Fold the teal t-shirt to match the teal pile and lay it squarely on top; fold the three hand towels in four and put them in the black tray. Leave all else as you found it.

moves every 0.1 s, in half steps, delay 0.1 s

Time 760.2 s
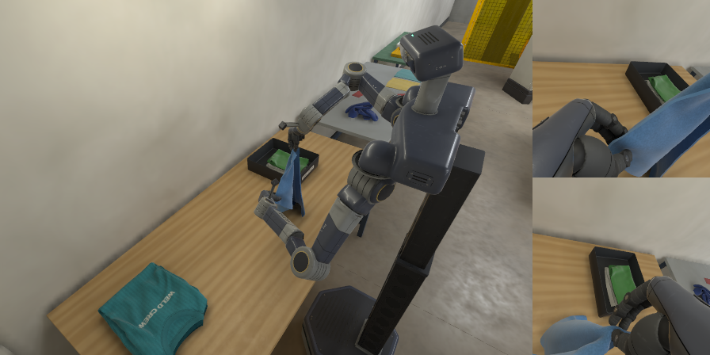C540 R534686523501600496470505595001t513540623i524555625m507557625r490543556l478542551e593617553 L515730490562560550570484431000t516458623i523443625m506445624r490457556l478458551e536690377

R524474511497474498500 L497422478476500519500
R526476509495476496500 L500422477476500519500
R527478508497476498500e548486519 L500420477476498519500
R526480505496476499500e548488516 L500420477476498519500
R526480502496476499500e546506519 L504420478474500518500
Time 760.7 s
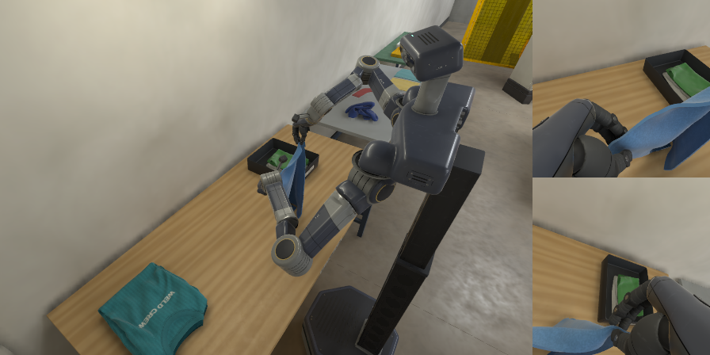C540 R540679526505600494448508585001t513540623i524555625m506557625r490543556l478542551e607613559 L513709483548581534574482436000t515458623i523443625m506445624r490457556l478458551e521671370

R524482501497476498500e539528522 L504422481474500518500
R520484500497476498500 L506424485477500517500
R517486500495478496500 L507426488477500517500e459418534
R515488496495480496500e524518511 L507428488477500517500e463416539
R514488495497480498500e517528510 L508432489478500516500e468424539
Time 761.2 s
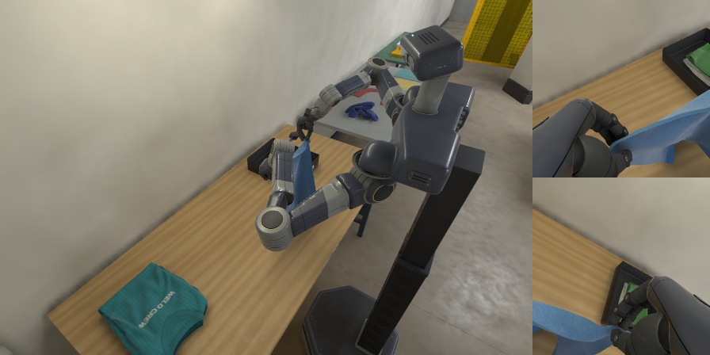C540 R545675526509599491431513571001t514540623i524555625m506557625r490543556l478542551e618616563 L513689478532594513578482440000t515458623i523443625m506445624r490457556l478458551e509650376

R514490495497482498500e514528508 L510434490479500514500e475428539
R511492496498484496500 L510438490482500514500e484432538
R511492496500486497500 L509442492482500514500e489436537
R509492494498488499500 L509448492483500512500e494442538
R509494494497488498500 L509454494484500511500e499438532
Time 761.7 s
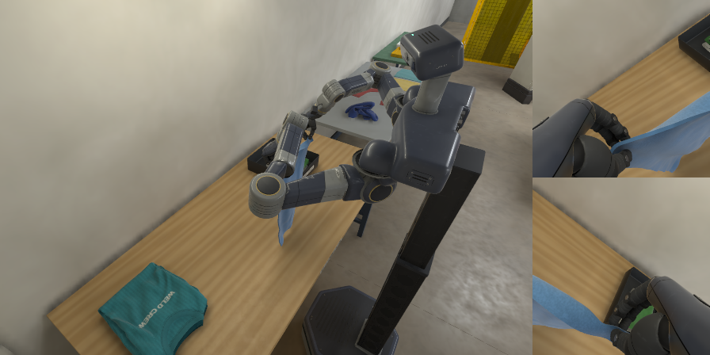C540 R548673525513599491421516559001t514540623i524555625m506557625r490543556l478542551e622620565 L515672475518598496581483444000t515458623i523443625m506445624r490457556l478458551e504630386

R505496496 L507470498e503452520
hold
hold
hold
hold
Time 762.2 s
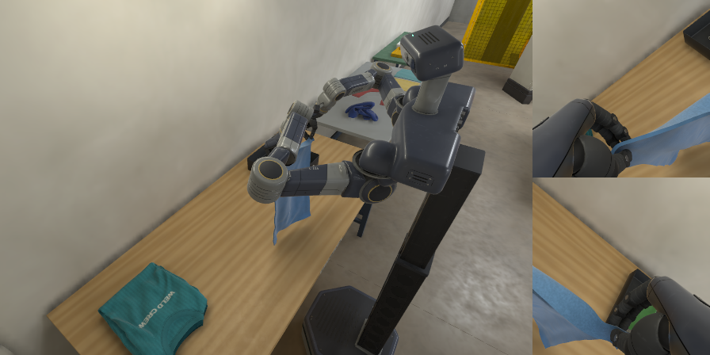C540 R549672524514598490418517555001t514540623i524555625m506556625r490543556l478542551e624621566 L515667474515598490582483445000t515458623i523443625m506445624r490457556l478458551e504620390

hold
L502500497
R502500497 L501500496
hold
hold
